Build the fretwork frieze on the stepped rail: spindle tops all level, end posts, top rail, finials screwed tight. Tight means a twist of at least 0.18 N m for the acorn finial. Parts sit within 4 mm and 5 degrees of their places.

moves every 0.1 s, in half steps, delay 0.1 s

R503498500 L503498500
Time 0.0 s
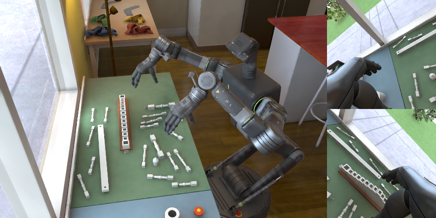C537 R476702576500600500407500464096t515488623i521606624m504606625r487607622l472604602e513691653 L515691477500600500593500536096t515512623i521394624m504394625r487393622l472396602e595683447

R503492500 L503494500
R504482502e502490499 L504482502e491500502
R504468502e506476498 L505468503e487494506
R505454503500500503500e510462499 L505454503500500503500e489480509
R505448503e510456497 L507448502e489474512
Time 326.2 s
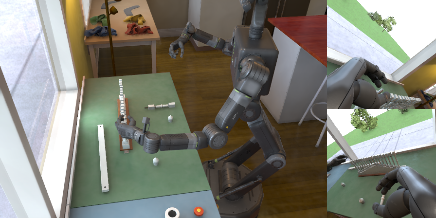C537 R522707665513550414401500485024t515527624i524566625m506566625r490540566l478539559e612711703 L456718523488512599599502512021t516471624i523435626m505435625r490459559l479460554e558728501

L610470488474530504500m501497500l500500502
L613472491473532502500r500500504
L614472493473532502500
L614470493473534502500r500500502l501500502
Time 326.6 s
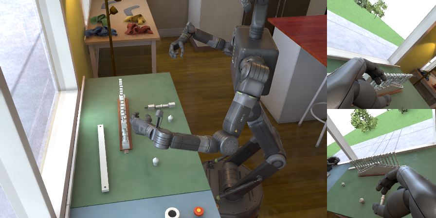C537 R523707665513550414401500485024t515527624i524566625m506566625r490540566l478539559e612711703 L477713521506529596600504493029t515475624i523431625m506431625r490460565l478461557e568728491

L613472494474534504500
L607474493476532502500l500500502
L597476494477528501500
L574480495483522501500l500500501
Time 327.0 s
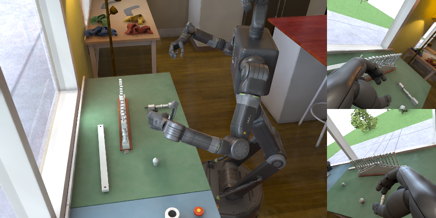C537 R523707665513550414401500485024t515527624i524566625m506566625r490540566l478539559e612711703 L498708520524544586596502473030t515475624i523431625m506431625r490460566l479461559e577726481

L548486498488514502500
L523494499496508501500
L508498501
hold
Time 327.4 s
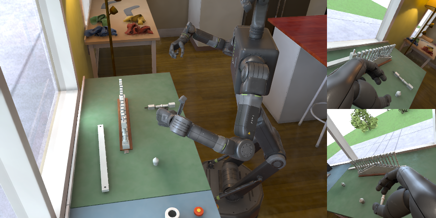C537 R523706665513550414401500485024t515527624i524566625m506566625r490540566l478539559e612711703 L507707519530550581593501465030t515475624i523431625m506431625r490460566l479461559e581723476

hold
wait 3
L497500500
hold
hold
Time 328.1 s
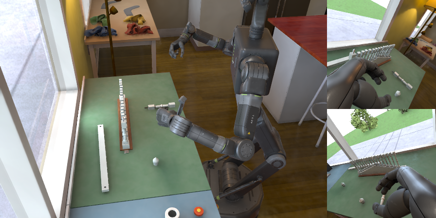C537 R523707665513550414401500485024t515527624i524566625m506566625r490540566l478539559e612711703 L507707519531550581593501464030t515475624i523431625m506431625r490460566l479461559e581723476

hold
B500501500
B498509500
B493523499
L500500494500500500500 B488538499
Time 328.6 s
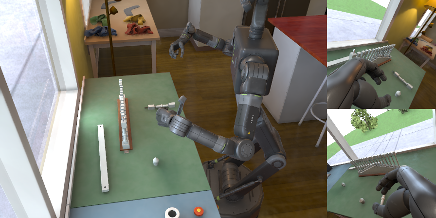C537 R523707664513550414401500485024t515527624i524566625m506566625r490540566l478539559e612711702 L507706518531550581593500464030t515475624i523431625m506431625r490460566l479461559e581723475

B485548498
B485552499
B486550498
B489539499
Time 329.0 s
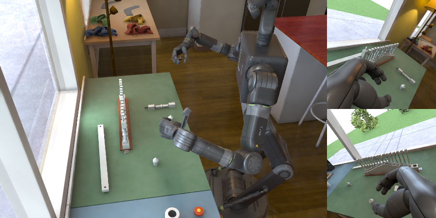C537 R527706642513551415401500485024t515527624i524566625m506566625r490540566l478539559e616711684 L511707496531550581593501464030t515475624i523431625m506431625r490460566l479461559e584723457

B493523499
hold
hold
hold
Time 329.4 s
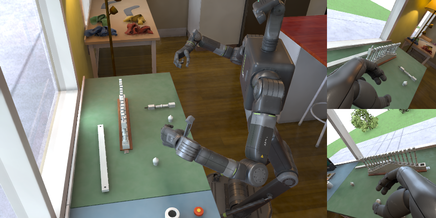C537 R529706634512550414401500486024t515527624i524566625m506566625r490540566l478539559e619711672 L512707488531550581593501464030t515475624i523431625m506431625r490460566l479461559e585723445

hold
hold
hold
hold
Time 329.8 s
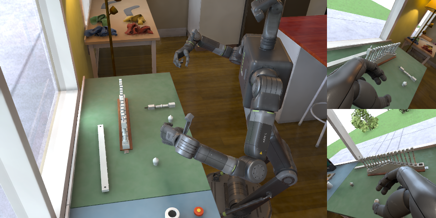C537 R528707635512550414401500486024t515527624i524566625m506566625r490540566l478539559e619711673 L512707490531550581593500464030t515475624i523431625m506431625r490460566l479461559e585723446

hold
hold
R492500499505506496500t500497500i500503500m500503500
R481500493509512492500t500492500i500508500m500508500
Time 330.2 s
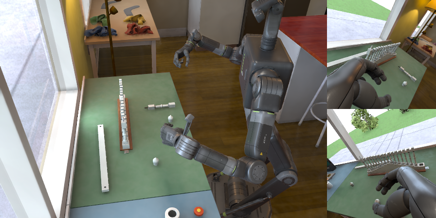C537 R528707635512550414401500486025t515527624i524567625m506566625r490540566l478539559e619711672 L512707490531550581593500464030t515475624i523431625m506431625r490460566l479461559e585723446

R468502487517522489500
R459504485520528486500
R453502485523532483500
R453502485524534482500
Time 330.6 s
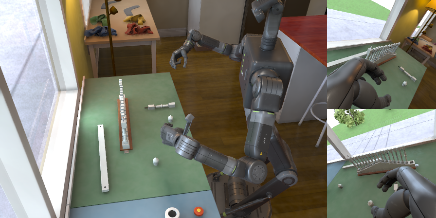C537 R522708633505558419400509500040t515520624i524574625m506574625r490540566l478539559e618707675 L512707489531550581593500464030t515475624i523431625m506431625r490460566l479461559e585723446

R453504485524534482500
R455506483524534482500
R452508483524534482500
R453512482524534482500
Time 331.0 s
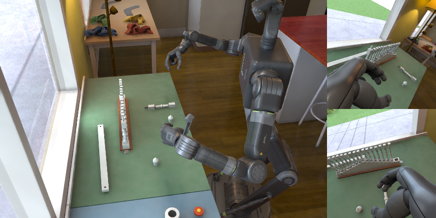C537 R513709630496570429404518523040t515519624i524574625m506574625r490540566l478539559e611700679 L512707490531550581593500464030t515475624i523431625m506431625r490460566l479461559e585723446

R453520482524534485500
R455526483524534485500
R456534485524534482500
R456540485524534482500
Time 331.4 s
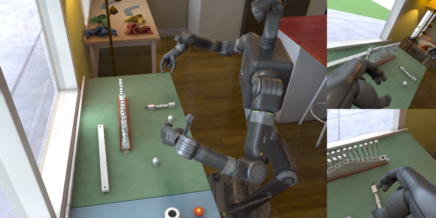C537 R504714628490581442414522546040t515519624i524574625m506574625r490540566l478539559e598700677 L512707489531550581593500464030t515475624i523431625m506431625r490460566l479461559e585723446

R457546484524532482500
R457552484524532482500
R460556484524532482500
R460560484525534484500
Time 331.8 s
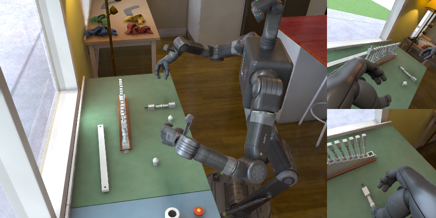C537 R496723626490590458429523567040t515519624i524574625m506574625r490540566l478539559e583704669 L512707489531550581593500464030t515475624i523431625m506431625r490460566l479461559e585723446

R463562484525532484500
R461564485524534482500
R461564485524534482500
R459562485524532482500
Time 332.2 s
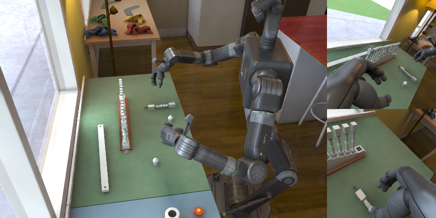C537 R489735623493596475448518583040t515519624i524574625m506574625r490540566l478539559e571708658 L512707489531550581593500464030t515475624i523431625m506431625r490460566l479461559e585723446

R460564484524532482500
R461566485523532483500
R471574488524532485500
R479580491522530486500
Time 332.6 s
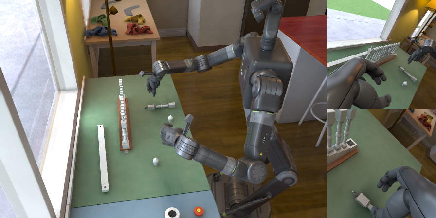C537 R481748621500600490468509594040t515519624i524574625m506574625r490540566l478539559e559708643 L512707489531550581593500464030t515475624i523431625m506431625r490460566l479461559e585723446

R490570495518524487500
R497550500512516492500
R501524502
R503510503
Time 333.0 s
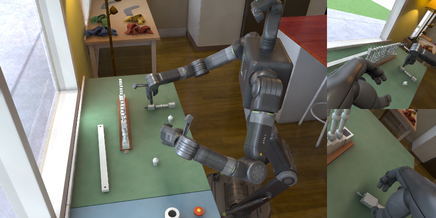C537 R479760620507600501482500598040t515519624i524574625m506574625r490540566l478539559e553709629 L511707489531550581593500464030t515475624i523431625m506431625r490460566l479461559e585723446

R501500502500500500500
hold
R501498502
hold
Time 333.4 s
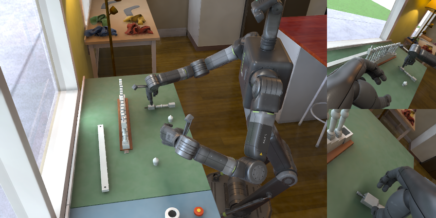C537 R479761620507600501482500598040t515519624i524574625m506574625r490540566l478539559e553709628 L512707489531550581593500464030t515475624i523431625m506431625r490460566l479461559e586723446

hold
R504498502
R505498503
R505498503
hold
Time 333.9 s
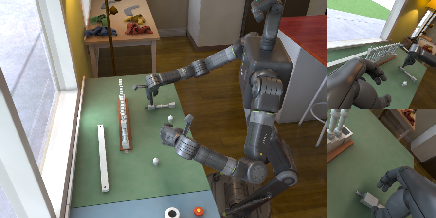C537 R480761620507600501482500598040t515519624i524574625m506574625r490540566l478539559e553709628 L512707489531550581593500464030t515475624i523431625m506431625r490460566l479461559e585723446

hold
R503506500
R503514500
R503526500
R503532500
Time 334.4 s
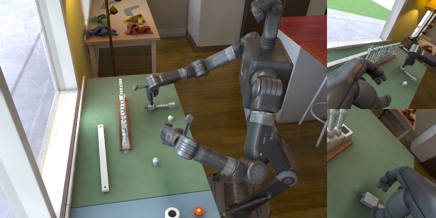C537 R480762620507600501482500598040t515519624i524574625m506574625r490540566l478539559e553709628 L512707489531550581593500464030t515475624i523431625m506431625r490460566l479461559e585723446

R503534500
R501530502t500503500i500498500m500497500
R501524502t501504500m500498500
R501520502t501515497i499493499m500494498r500500498l501500499
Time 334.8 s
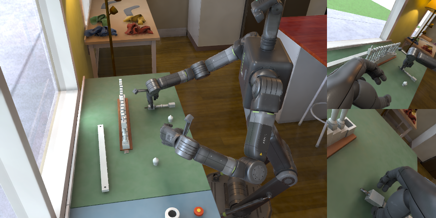C537 R480768620507600501482500598039t515520624i524574625m506574625r490540566l478539559e554711626 L512707489531550581593500464030t515475624i523431625m506431625r490460566l479461559e585723446

Rt500501500i500499500m500499500r499500500l501500500
Rt500509498i500495499m500495499r500500499l500500499
Rt499494501i500501500m500501501r500500501l500500501
Rt500498501i500499501m500499501
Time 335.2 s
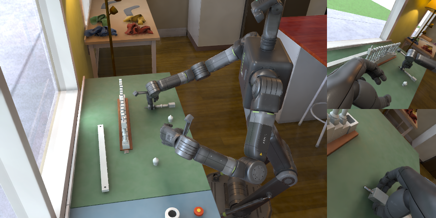C537 R480771620507600501482500598027t515528623i523570625m506569624r490540565l479539559e554712625 L512707489531550581593500464030t515475624i523431625m506431625r490460566l479461559e585723446

Rt500500502i500498501m500497501
Ri500496500
Rt500505500i500494500m500495500
Rt500506500i500495500m500495500
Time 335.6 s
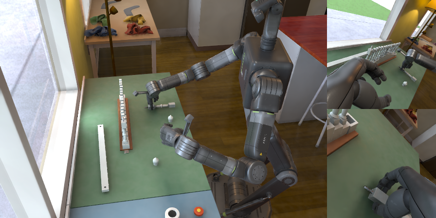C537 R480771620507600501482500598024t515528625i523567625m506566625r490540566l479539560e554711625 L512707489531550581593500464030t515475624i523431625m506431625r490460566l479461559e585723446

Rt500501500i500495500m500497500
Rt501515495i499494498m500494497r500500499l500500499
Rt503529488i498488495m499488494r500500497l500500497
R503498500t505540481i497482493m499483491l501500497
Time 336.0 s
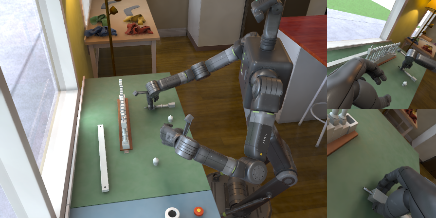C537 R480771620507600501482500598019t515529625i524563626m506564626r490540566l479539559e554711625 L512707489531550581593500464030t515475624i523431625m506431625r490460566l479461559e585723446

R503486500t505537482i498481493m499482491r500500497
R504466502i498480492m499481491r500500497l501501498e497490518
R503434503498498501500t504536482l501501498
R503406503497496503500r500500497l500500498
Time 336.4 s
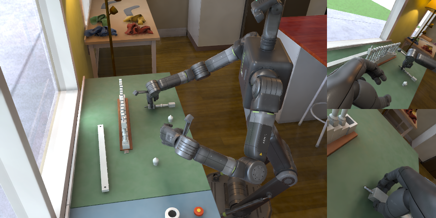C537 R480769620507600501482500598017t516532624i525564625m507564625r490540562l479539556e554711626 L512707489531550581593500464030t515475624i523431625m506431625r490460566l479461559e585723446

R503386503492494506500l500500498
R504374505489492509500r500501497l500500498
R504370505486488509500e499468548
R504370505486488509500r500501498l500501498e495462544
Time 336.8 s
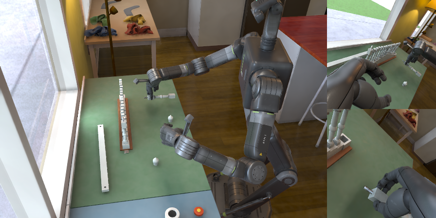C537 R480750620503600498479503598017t515532624i525563625m506564625r490540559l479540553e554707634 L512707489531550581593500464030t515475624i523431625m506431625r490460566l479461559e585724446

R501370504485488510500e492450546
R504372505485488510500e490430556
R504378505485488510500r499501499l500501499e489418559
R504388505486488509500e491420552
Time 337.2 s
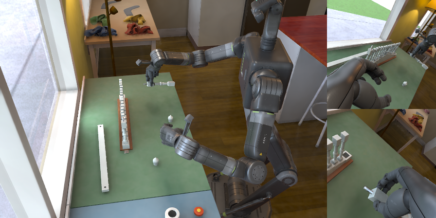C537 R480726620497599488471510595017t515532624i525563625m506564625r490541557l478541551e552698643 L511707489531550581593500464030t515475624i523431625m506431625r490460566l479461559e585723446

R503414503490490506500e494440534
R503440503493494504500r500502499e496460519
R504472502
hold
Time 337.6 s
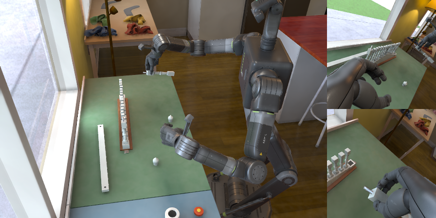C537 R480709620494598481464515592017t515532624i525563625m506564625r490542556l478542551e551686651 L512707489531550581593500464030t515475624i523431625m506431625r490460566l479461559e585723446

hold
R501498502
hold
B503498503
B512494510
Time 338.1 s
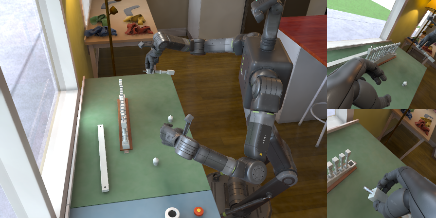C537 R480708621494598481464516592017t515532624i525563625m506564625r490543556l478542551e551686651 L512707489531550581593500464030t515475624i523431625m506431625r490460566l479461559e585724446

B524487521
B537480532
Rt506536482 B547474540
B555471546
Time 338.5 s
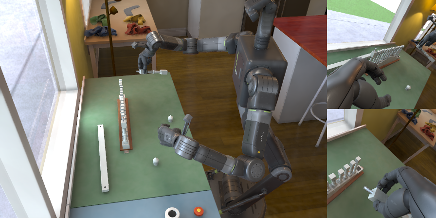C537 R467707618494598480458515589017t515532624i525563625m506564625r490543556l478542551e538686653 L507707489526550583595501470030t515475624i523431625m506431625r490460566l479461559e583724450

B557470548
B556471548
B550474543
B542478536
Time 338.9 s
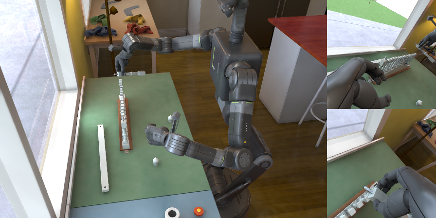C537 R436708613498598480446516583017t516532624i525564625m506564625r490543556l478542551e504686656 L493707491515550585599500483030t515475624i523431625m506431625r490460566l479461559e575724461

B532483527
B519490516
hold
hold
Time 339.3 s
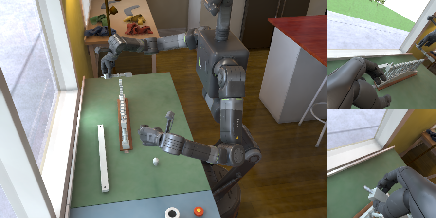C537 R421708608499598480441516579017t516532624i525564625m506564625r490543556l478542551e482686656 L486707490509550586599500490030t515475624i523431625m506431625r490460566l479461559e570724467

hold
hold
hold
hold
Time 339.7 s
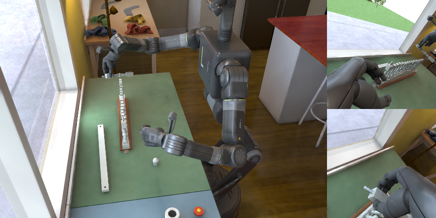C537 R423707607499598480441516579017t516532624i525564625m506564625r490543556l478542551e482686656 L488707489509550586599501490030t515475624i523431625m506431625r490460566l479461559e570724467

hold
hold
hold
hold
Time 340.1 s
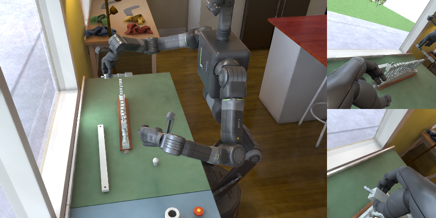C537 R422708607499598480441516579017t516532624i525564625m506564625r490543556l478542551e482686656 L487707489509550586599500490030t515475624i523431625m506431625r490460566l479461559e570724467

hold
R501500517494496502500e509498526
R504502533488492508500e522498557
R507506557478486511500e543506592
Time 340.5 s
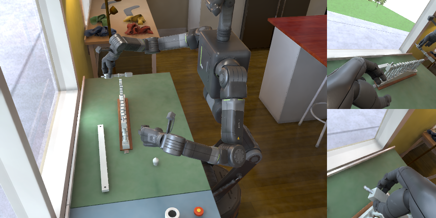C537 R422708608498598478440517578017t516532624i525564625m506564625r490543556l478542551e482686656 L487707489509550586599500490030t515475624i523431625m506431625r490460566l479461559e570724467

R510508570470482515500e561514606
R509508579467480517500
R509510579466480518500
R508510577466480518500e592522593
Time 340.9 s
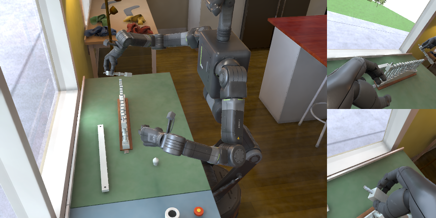C537 R423709620493591460430524567017t516532624i525564625m506564625r490543556l478542551e492687675 L487707489509550586599500490030t515475624i523431625m506431625r490460566l479461559e570724467

R508510577466480518500t505536483i496479492
R508510574466480518500
R508512572466480518500
R509512566466480518500
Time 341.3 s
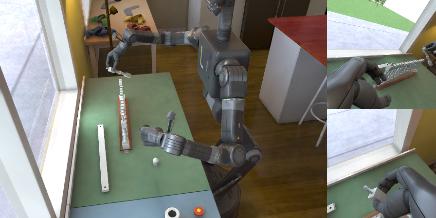C537 R424711633490579440419528551017t516532624i524564625m506564625r490543556l478542551e510690691 L487707489509550586599500490030t515475624i523431625m506431625r490460566l479461559e570723467

R508510562466480518500
R508510553466478518500
R507512546467480517500
R508512538467480517500
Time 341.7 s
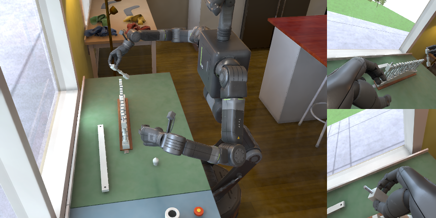C537 R426713644491563423410528533017t516532624i524564625m506564625r490543556l478542551e524688701 L487707490509550586599500490030t515475624i523431625m506431625r490460566l479461559e570723467

R509512532467480517500
R511512522466480518500
R512514514466480518500
R512514508466478518500
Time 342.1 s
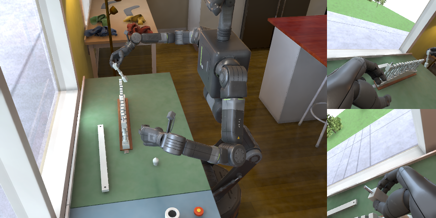C537 R427715649496544410404522516017t516532624i524564625m506564625r490543556l478542551e530692702 L487707490509550586599500490030t515475624i523431625m506431625r490460566l479461559e570723467

R512512505467478520500
R511512504467478520500
R511516501469480519500
R511528488469480519500
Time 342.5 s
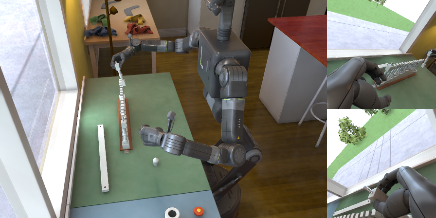C537 R430717650504524403401512499017t516532624i524564625m506563625r490543556l478542551e530705695 L487707490509550586599500490030t515475624i523431625m506431625r490460566l479461559e570723467

R512538477472480516500
R508538469479484512500
R505530472486490509500
R503516482494494505500
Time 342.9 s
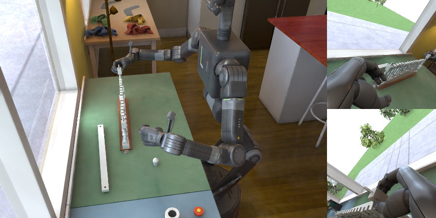C537 R432723647514508401401501486017t516532624i524564625m506563625r490543556l478542551e526714685 L487707490509550586599500490030t515475624i523431625m506431625r490460566l479461559e570723467

Rt504536483
R500500500
hold
hold
R502502496500502500500
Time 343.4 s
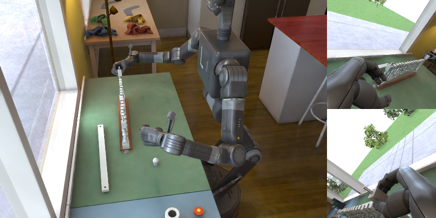C537 R432725645516507401401500484017t516532624i524564625m506564625r490543556l478542551e524716683 L487707490509550586599500490030t515475624i523431625m506431625r490460566l479461559e570723467

R504508492501504502500
R504514489500504503500
R504516489500504503500
R501514492
